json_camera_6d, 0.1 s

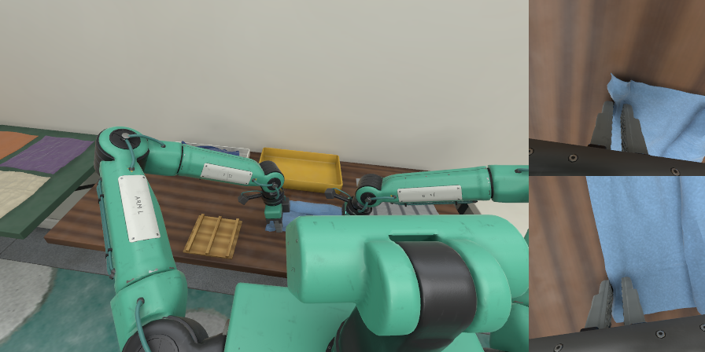R 238 192 874, -23 74 63, 20 -60 77, 13. L 48 165 897, 17 79 59, 12 -61 78, 11. Base. Camera 698, 4 -78 -62
{"right": {"position": [0.238, 0.192, 0.874], "rotation": [-0.951, -0.310, 0.011, 0.205, -0.600, 0.773], "gripper": 0.013}, "left": {"position": [0.048, 0.165, 0.897], "rotation": [-0.978, 0.059, 0.200, 0.122, -0.613, 0.781], "gripper": 0.011}, "base": [0.000, 0.000, 0.000]}

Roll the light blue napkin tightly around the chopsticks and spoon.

{"right": {"position": [0.239, 0.193, 0.878], "rotation": [-0.951, -0.310, 0.010, 0.204, -0.600, 0.774], "gripper": 0.010}, "left": {"position": [0.048, 0.166, 0.902], "rotation": [-0.977, 0.063, 0.202, 0.122, -0.609, 0.784], "gripper": 0.008}, "base": [0.000, 0.000, 0.000]}
